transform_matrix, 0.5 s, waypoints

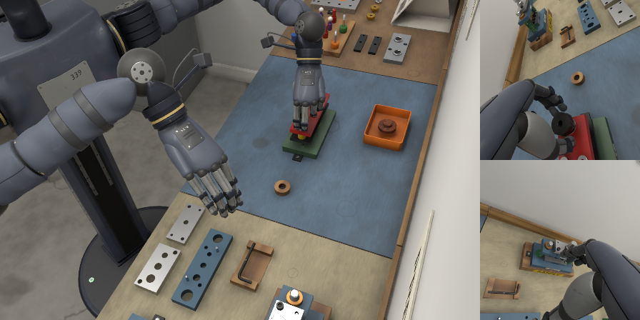R 572 37 312, 0 0 -100, 100 0 0, 96, tips 15 -12 123, 21 106 124, 4 106 125, -13 107 122, -28 104 102. L 441 413 116, -1 0 -100, -64 77 1, 38, tips 15 -20 124, 24 -73 125, 6 -73 125, -10 -43 56, -22 -42 51. Camera 1002 -218 915, -54 40 -74, 68 73 -10
right matrix: 0.000 1.000 0.001 0.572 1.000 0.000 0.000 0.037 0.000 0.001 -1.000 0.312; gripper: 0.096; thumb: 0.015 -0.012 0.123; index: 0.021 0.106 0.124; middle: 0.004 0.106 0.125; ring: -0.013 0.107 0.122; little: -0.028 0.104 0.102
left matrix: -0.769 -0.640 -0.009 0.441 -0.640 0.769 0.001 0.413 0.006 0.006 -1.000 0.116; gripper: 0.038; thumb: 0.015 -0.020 0.124; index: 0.024 -0.073 0.125; middle: 0.006 -0.073 0.125; ring: -0.010 -0.043 0.056; little: -0.022 -0.042 0.051

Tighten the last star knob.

right matrix: 0.000 1.000 0.000 0.573 1.000 0.000 0.000 0.037 0.000 0.000 -1.000 0.312
left matrix: -0.038 -0.999 -0.002 0.442 -0.999 0.038 0.001 0.413 0.000 0.002 -1.000 0.116; gripper: 0.040; thumb: 0.015 -0.019 0.124; index: 0.024 -0.075 0.125; middle: 0.006 -0.074 0.125; ring: -0.010 -0.041 0.061; little: -0.021 -0.040 0.058
